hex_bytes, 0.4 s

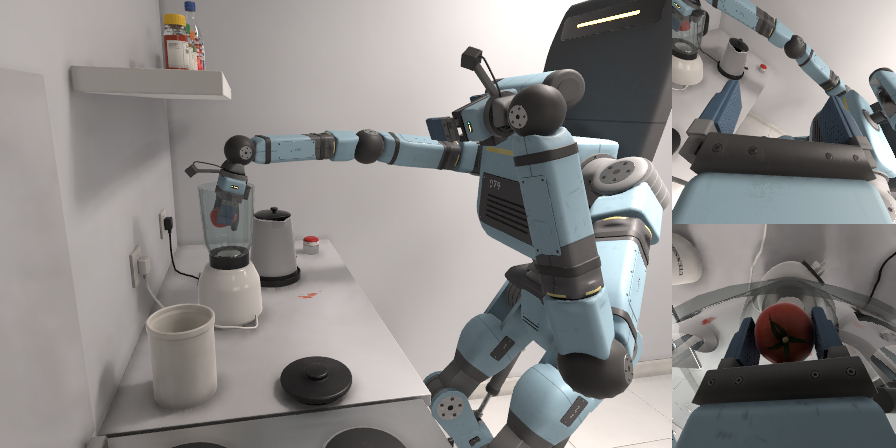R -284 278 1084, -26 96 -12, -40 0 92, 61. L 217 14 806, -41 7 91, 83 -39 41, 94. Camera 557, 1 26 97, 100 -2 0

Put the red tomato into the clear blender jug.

7FF8008087F77E37FD3C2800800801800800800000
